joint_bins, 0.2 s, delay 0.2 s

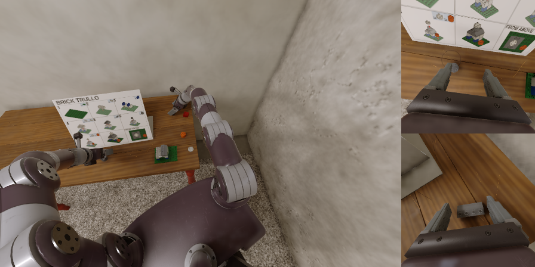R joints 15 88 -3 40 -129 -47 -95, 704 -232 35, 45 47 -76, 72 -69 0, 83. L joints 12 12 73 57 59 21 92, 551 219 98, 49 -22 -85, -39 -92 1, 73. Torso joints 679. Base. Camera 3 -37 784, 48 -28 -83, -51 -86 0

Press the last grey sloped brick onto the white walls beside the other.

128 129 127 127 127 127 128 226 128 128 128 128 128 128 128 198 128 128 128 128
